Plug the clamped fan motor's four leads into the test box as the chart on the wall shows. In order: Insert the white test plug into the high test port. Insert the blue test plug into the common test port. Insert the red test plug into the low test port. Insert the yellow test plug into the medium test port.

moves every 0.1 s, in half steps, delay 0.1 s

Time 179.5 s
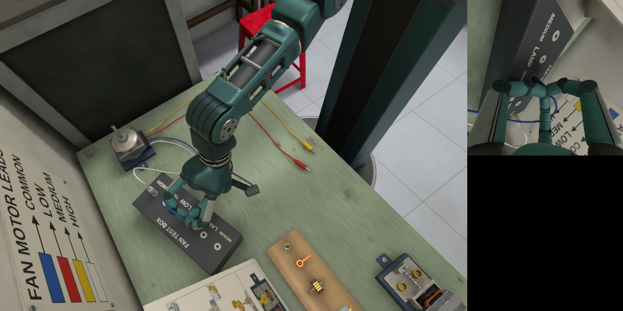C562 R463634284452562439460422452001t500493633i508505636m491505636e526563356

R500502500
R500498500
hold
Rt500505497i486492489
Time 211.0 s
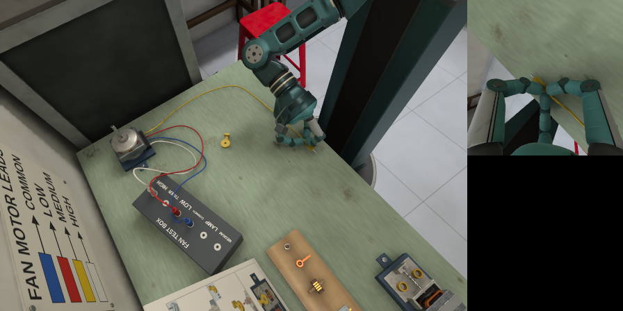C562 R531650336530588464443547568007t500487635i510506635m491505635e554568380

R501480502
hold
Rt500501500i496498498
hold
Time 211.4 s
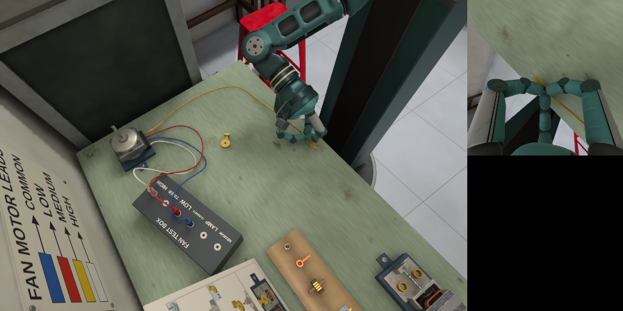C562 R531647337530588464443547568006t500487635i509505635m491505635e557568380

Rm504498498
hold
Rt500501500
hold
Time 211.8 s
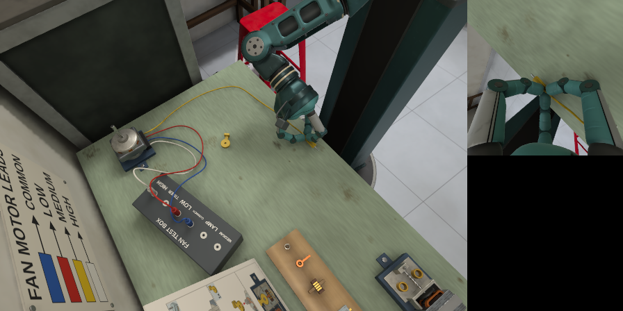C562 R531647337530588464443547568006t500488635i509505636m491505636e557568380

hold
hold
Ri496497498
hold
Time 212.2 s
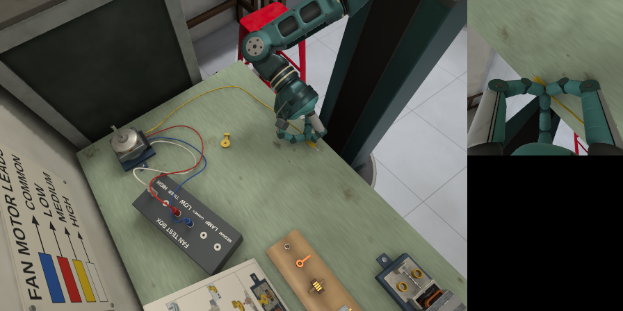C562 R531647337530588464443547568005t500489634i509505636m491505636e557568380

hold
Rt500501500m505497497
R497498499499500503500
R480488499499500513500
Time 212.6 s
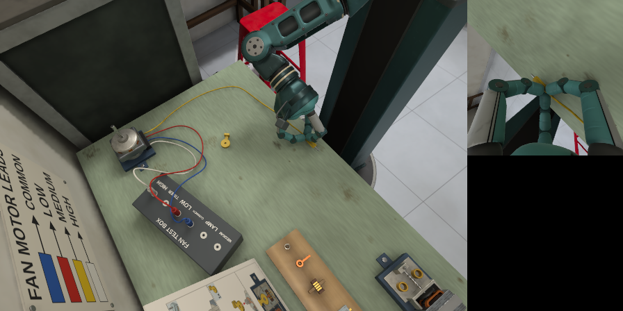C562 R531647337530588464443547568005t500489634i509505636m491505636e557568380

R458474499498500526500i495497497
R436462497499494542500
R420454495500486555500t500501500
R412450494503480563500
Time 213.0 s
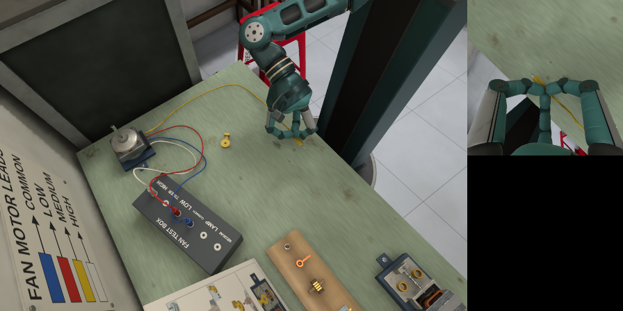C562 R520641336511593464432533566004t500489634i509505637m491505637e561568381

R408450492506478563500
R407452487508476562500
R405454484508474562500
R405456477508472559500
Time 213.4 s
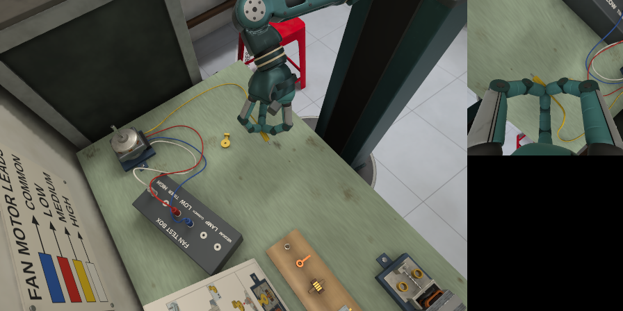C562 R500631334475591467415496553003t500490634i509505637m491505637e562567383

R407458468512470557500
R410464454513466556500
R415470441515462552500
R429480422517458547500
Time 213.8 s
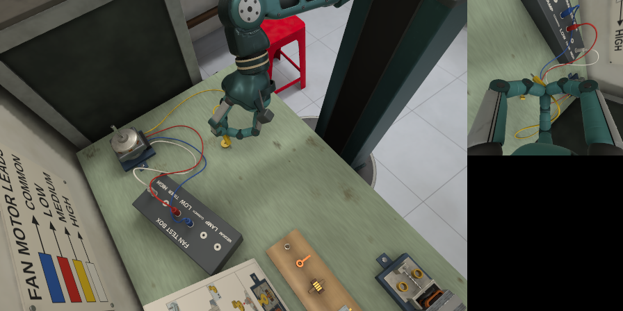C562 R480623327448578465415457531003t500490634i509505637m491505637e556568382

R445490407517452544500
R467502397519448540500
R489510392520448534500
R507518387523446531500
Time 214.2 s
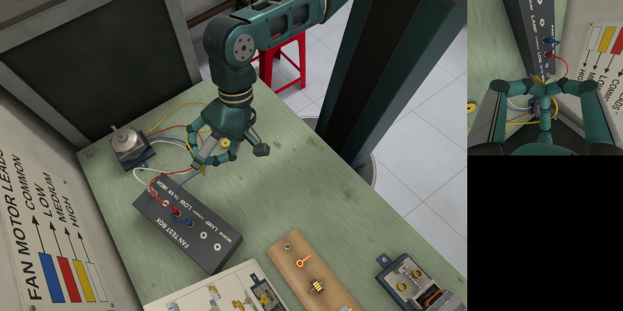C562 R470621307440566455428431495003t500490634i509505637m491505637e544568376

R517524385524446525500
R525528392523450521500
R530528404520456516500
R530522422516466509500
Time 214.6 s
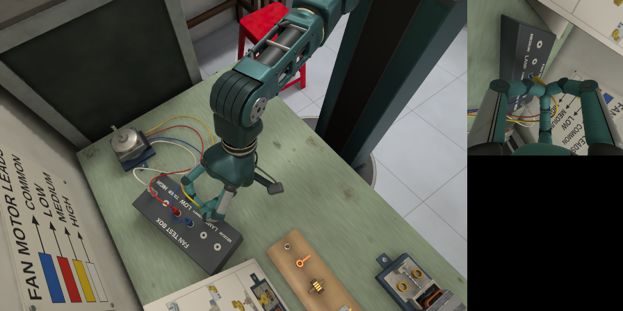C562 R474626284447564444450423460003t500490634i509505637m491505637e535566363

R525516440513478501500
R516510466508490497500
R506506484503496498500
R501502497
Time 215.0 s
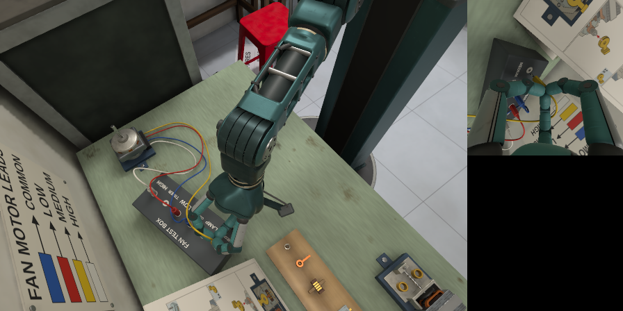C562 R478629273454567442458426448003t500490634i509505637m491505637e531563352

hold
hold
hold
R499504498
R499506498
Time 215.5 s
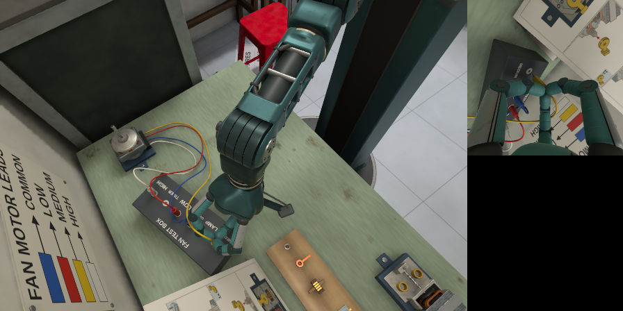C562 R478629272454567442458426448003t500490634i509505637m491505637e531562351

R499506498
R500506500
R500506500
R500508500
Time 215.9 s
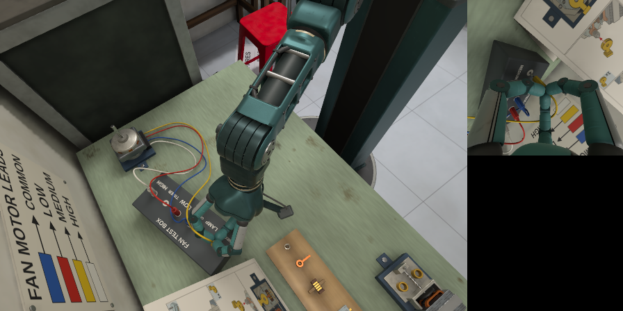C562 R478631272454568442457426448003t500490634i509505637m491505637e530562351

R500508500
R500508500
hold
hold
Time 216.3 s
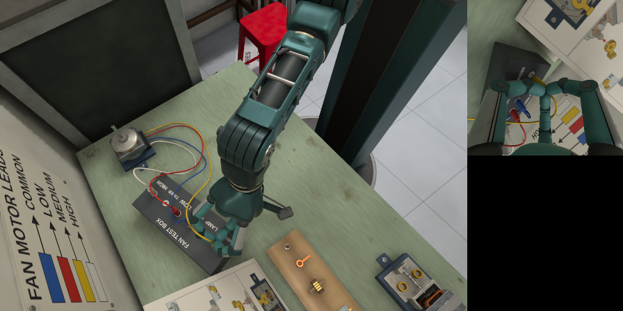C562 R478632272454567442458426448003t500491634i509505637m491505637e530562350

hold
R501508502t500502499i492495494m508495494
R501512502t500505497i488493490m513493490
R502514503t500506497i487492489m513492489
R502514503m514492489
